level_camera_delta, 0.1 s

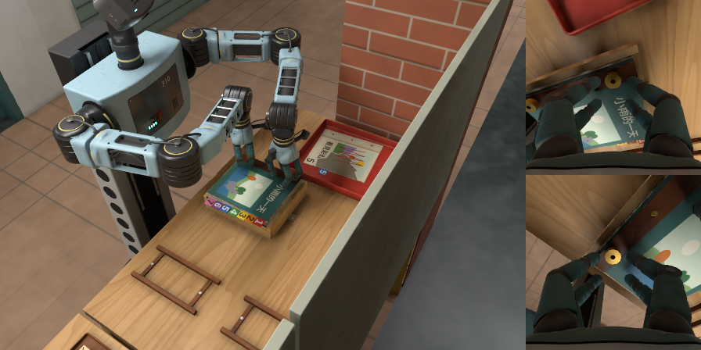R -101 954 1015, 0 100 0, 18 0 -98, 34, tips 18 -25 131, 19 25 131, -19 25 131, -19 -25 131. L 19 953 930, 0 100 -1, 61 0 -79, 34, tips 19 25 131, 19 -25 131, -19 -25 131, -19 25 131. Base. Camera 1048, -3 71 70, 100 5 0

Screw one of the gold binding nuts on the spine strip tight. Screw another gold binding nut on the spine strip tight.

R506499490500431500501t500499500i500501500m500500500r500500500 L509500494500431500501t500500500i500499500m500500500r500500500 B500500500
